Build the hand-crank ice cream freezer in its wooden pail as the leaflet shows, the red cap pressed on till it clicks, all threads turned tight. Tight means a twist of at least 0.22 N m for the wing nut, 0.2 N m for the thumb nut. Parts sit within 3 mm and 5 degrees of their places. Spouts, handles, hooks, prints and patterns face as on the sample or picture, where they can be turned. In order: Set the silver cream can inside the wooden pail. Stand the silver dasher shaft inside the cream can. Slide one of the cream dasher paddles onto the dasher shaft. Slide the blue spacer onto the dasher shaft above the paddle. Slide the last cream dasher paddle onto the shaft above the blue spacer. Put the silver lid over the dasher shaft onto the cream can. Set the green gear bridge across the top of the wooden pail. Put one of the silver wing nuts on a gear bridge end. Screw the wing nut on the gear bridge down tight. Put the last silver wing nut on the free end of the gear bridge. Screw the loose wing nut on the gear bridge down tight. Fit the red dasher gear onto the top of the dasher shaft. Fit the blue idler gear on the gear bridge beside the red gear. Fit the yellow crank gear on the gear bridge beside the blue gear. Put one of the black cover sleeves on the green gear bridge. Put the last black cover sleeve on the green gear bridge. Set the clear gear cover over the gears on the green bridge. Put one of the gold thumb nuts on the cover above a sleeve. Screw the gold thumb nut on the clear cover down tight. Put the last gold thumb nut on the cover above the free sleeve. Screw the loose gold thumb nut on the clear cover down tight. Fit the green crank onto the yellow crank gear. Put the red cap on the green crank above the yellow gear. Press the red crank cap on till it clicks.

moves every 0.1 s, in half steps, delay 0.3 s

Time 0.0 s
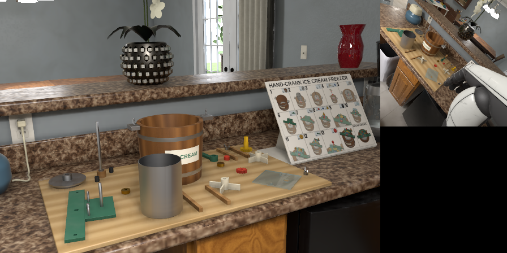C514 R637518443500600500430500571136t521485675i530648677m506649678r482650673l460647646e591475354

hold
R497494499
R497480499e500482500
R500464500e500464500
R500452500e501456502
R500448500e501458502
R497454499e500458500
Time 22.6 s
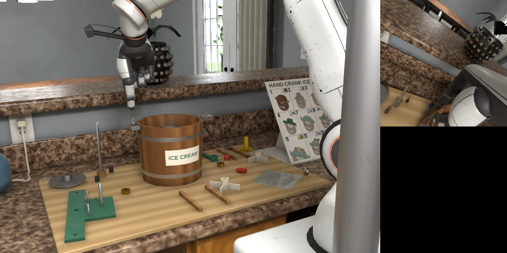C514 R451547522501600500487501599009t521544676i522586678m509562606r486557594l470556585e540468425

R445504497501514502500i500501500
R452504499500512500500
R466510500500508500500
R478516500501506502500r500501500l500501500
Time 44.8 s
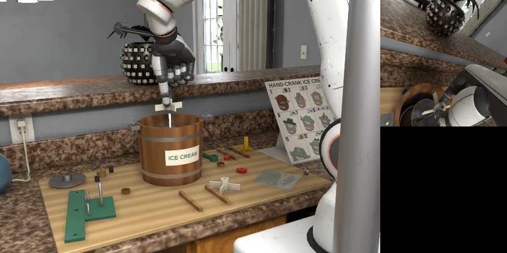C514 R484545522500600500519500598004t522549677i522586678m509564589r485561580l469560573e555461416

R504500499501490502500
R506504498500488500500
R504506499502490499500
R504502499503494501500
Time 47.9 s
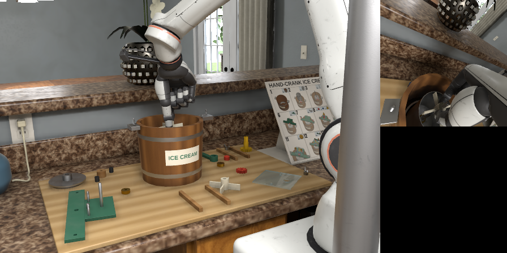C514 R485566522500600501510499599004t522549677i522586678m509564589r485561580l469560573e553462419

R504516499t499513496
hold
hold
Rt499510497i502490497
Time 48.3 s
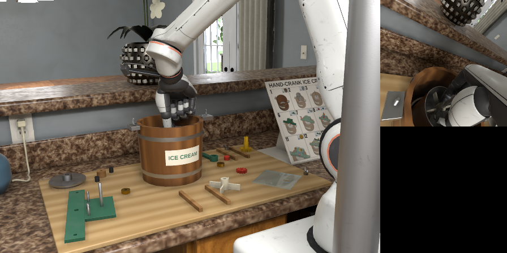C514 R485572522500600501510499599004t522549677i522586678m509564589r485561580l469560573e551463420

Rt500503499i501497499
Rt500499500i500501500
Rt500499500i499501500
Rt500498500i499502500
Rt500498500
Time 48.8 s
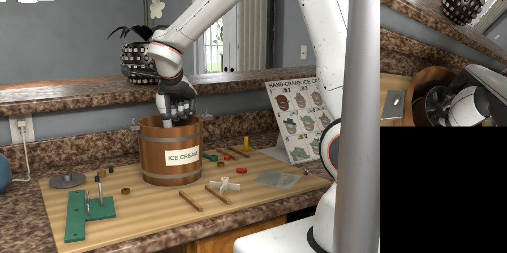C514 R485572522500600501510499599006t522548677i522587678m509564589r485561580l469560573e551463420

Rt500493500i500505500m500499502r500499502l500499502
Rt500489500i500509500m500500503r500500505l499500504
Rt499491500m500498510r500498505l500498505
Rm500499506r501495506l502497508
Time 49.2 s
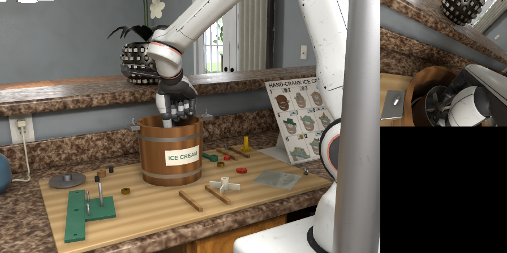C514 R485572522500600501510499599010t522545677i522590678m509564589r485561580l469559573e551463420

Rt499496500i499504500m499499510r500497506l502497505
Rt499495500i499504500m499500507r500498505l501498504
Rt499494500i499505500m499500507l500500503
Rt499494501r500500503
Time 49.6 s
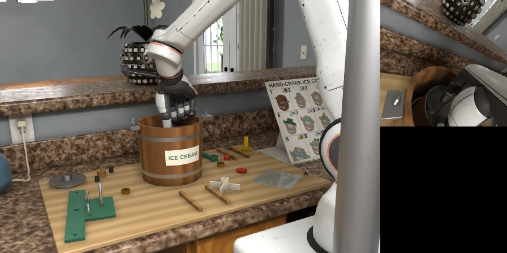C514 R485571522500600501510499599017t522540676i522594678m510562597r486557587l469556580e551463420

R502502499500498500500t499493501i499506501l501500502
R502502499i498507501m500501501r500501502
R502502499500500500500r500501502
R502498499t499493501i499507501
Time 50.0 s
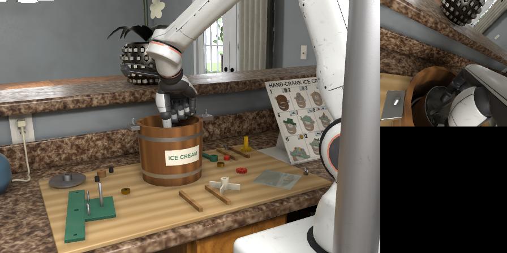C514 R485571522500600501510499599018t521538676i522594677m509561604r486556592l469556584e552463420

R504494499i499508501m500500501
R504490499t500492501
R502490499i499508501
R502494499
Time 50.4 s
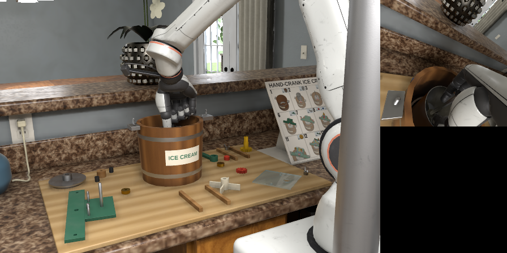C514 R485571522500600500510500599020t521537676i521595678m509562605r486557594l470556585e552463420

hold
hold
R502486499t499500500i500499500
R502470499t500506499i501495499m500500499r500500499l500500499
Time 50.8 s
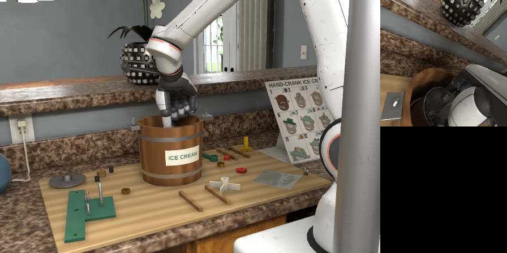C514 R485569522500600501510499599025t521534677i521599678m509562606r486557594l470556585e552463420

R503444497t501512498i502488498m500500496r500500496l500500496
R502424499t501515497i501486497m500499495l501500496
R499414503499498498500t500498501i499501501m500500502r500500501l500500501
R492422507499496496500m500500503
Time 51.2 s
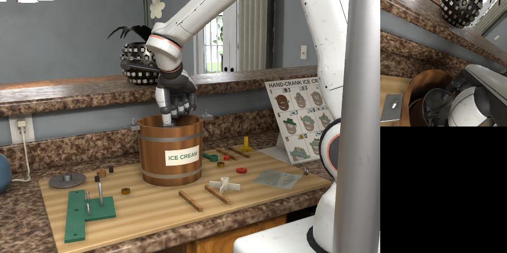C514 R485563522500600501510499599018t522539676i522595678m509562604r486557592l470556583e554462418

R472448528496490489500
R450478547492482479500t500497500m500501501r500500501
R436500561492478473500
R434504562494478472500
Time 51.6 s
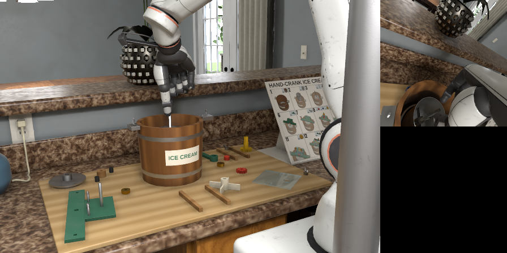C514 R483548524502600500508500600018t521539677i522595678m509561604r486557593l469555584e553462419

R439506558496480474500
R444510554499482475500
R451520545501486476500
R458530540501488476500
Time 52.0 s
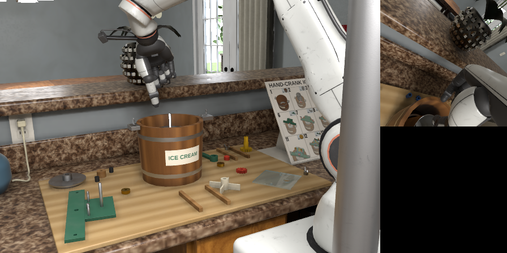C514 R469547538526597496491507599020t521537676i521596679m509562605r486557594l469556584e535476436

R462540536504490477500
R473564525508492476500
R483592513511492474500
R497608503513494478500
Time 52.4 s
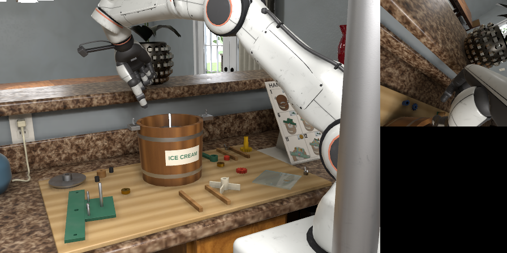C514 R460554548544590499483509598020t521537676i521596679m509562605r486557594l469556584e519496447

R508610493514496482500
R517602487514498486500
R515592483511498489500
R511570489506498493500
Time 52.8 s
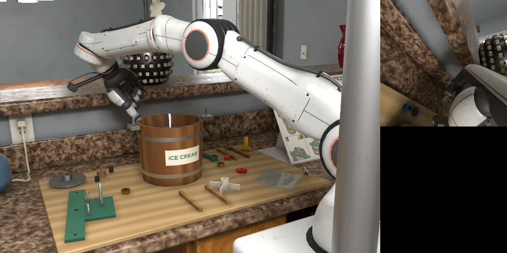C514 R458572549557582506481506598021t521537676i521596679m509562605r486557594l469556584e512505447

R507544495
R504518499
hold
hold
